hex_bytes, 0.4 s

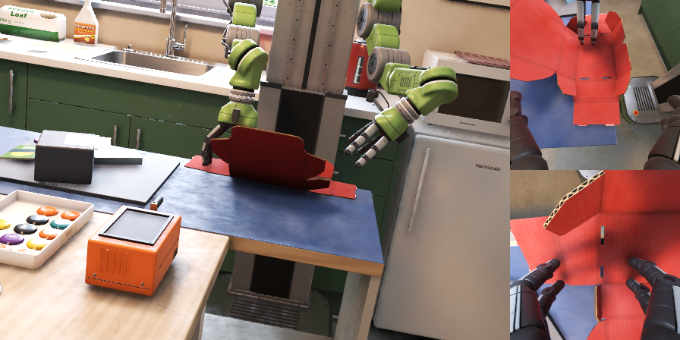R 4 432 1430, -3 98 -17, 98 0 -18, 99, tips 19 -59 146, 18 56 146, -18 57 147, -18 -57 147. L 279 363 1409, -65 76 6, 20 10 97, 126, tips 18 101 127, 18 -102 129, -18 -102 129, -18 102 129. Base. Camera 452, 4 29 96, 99 -14 0

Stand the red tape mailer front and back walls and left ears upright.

8008018008008008003617F481080E80080C8048008008008008008007A78039197F59017C8000800800800800800800800800800800800800800800800
